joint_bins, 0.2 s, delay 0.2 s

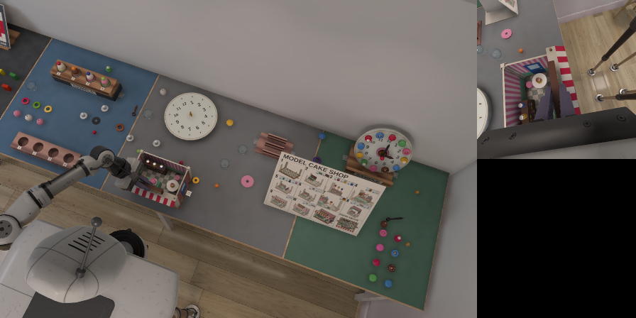R joints -106 106 93 134 -135 -64 -103, 507 88 168, 0 -58 -81, -100 1 0, 12. Torso joints 649. Base. Camera 187 -334 1643, 34 9 -94, 34 -94 3

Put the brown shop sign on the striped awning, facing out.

129 127 129 127 129 128 128 19 128 128 128 128
